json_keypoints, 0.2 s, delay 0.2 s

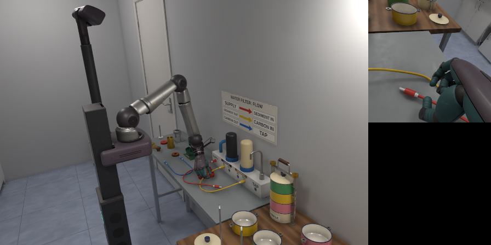R 447 -109 882, 30 -26 -92, -64 -77 1, 11, tips 18 29 107, 18 65 108, 6 44 74, -10 40 66, -21 39 60. Base. Camera -213 -1380 1701, 37 87 -32, 91 -41 -9
{"arm": {"points": [411.5, -78.2, 992.2, 457.2, -97.3, 881.8, 437.5, -120.9, 882.0], "thumb": [17.8, 28.7, 106.8], "index": [17.7, 65.0, 107.6], "middle": [6.5, 43.8, 74.3], "ring": [-9.9, 40.1, 66.1], "little": [-21.4, 39.3, 59.5]}, "base": [0.0, 0.0, 0.000]}

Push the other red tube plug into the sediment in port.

{"arm": {"points": [407.5, -84.5, 991.6, 454.2, -104.8, 881.8, 434.0, -127.8, 881.8], "thumb": [17.6, 28.4, 106.5], "index": [17.3, 65.0, 107.6], "middle": [6.4, 43.2, 73.6], "ring": [-9.9, 40.2, 66.2], "little": [-21.2, 39.3, 59.6]}}
